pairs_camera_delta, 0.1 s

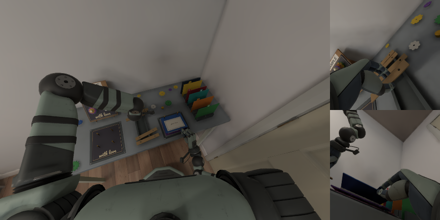R 104 119 685, -53 -64 55, 17 -72 -68, 0, tips 13 32 104, 14 42 105, 6 38 53, -8 36 47. L -172 33 725, -1 54 84, 45 76 -48, 18, tips 13 -23 104, 20 -53 105, 6 -53 105, -9 -34 52. Base. Head -6 57. Camera 685, 0 -54 -84

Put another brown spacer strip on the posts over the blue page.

R: position x=+0 y=+8 z=+11 rotation rx=-3.3 ry=+1.1 rz=-0.7 grip=+1 thumb thumb_x=+0 thumb_y=-1 thumb_z=+0 index index_x=+0 index_y=+1 index_z=+0 middle middle_x=+0 middle_y=+0 middle_z=+0 ring ring_x=+0 ring_y=+0 ring_z=+0 | L: position x=+0 y=+0 z=+0 rotation rx=+0.0 ry=+0.1 rz=+0.1 grip=-15 thumb thumb_x=+1 thumb_y=-4 thumb_z=-1 index index_x=+0 index_y=+1 index_z=+0 middle middle_x=+0 middle_y=+1 middle_z=+0 ring ring_x=+0 ring_y=+0 ring_z=+0
